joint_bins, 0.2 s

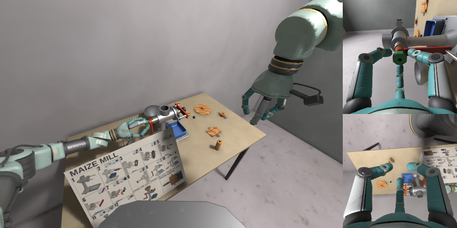R joints 141 47 -126 110 -89 101 113, 425 -266 1197, 0 1 -100, 7 100 1, 38, tips 0 -27 146, 24 13 147, -24 14 146. L joints 62 47 -96 75 20 46 52, 616 152 969, 50 -86 0, -39 -23 -89, 41, tips 0 29 146, 25 -14 146, -25 -14 146. Torso joints 424. Base. Camera 111 1 1469, 76 1 -65, 1 -100 0

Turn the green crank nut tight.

128 128 128 128 128 128 128 67 128 128 128 128 128 128 128 128 128 139 127 108 128 146 135 197 73 128 128 128 128 128 128 128 128 128 128 128 128 128
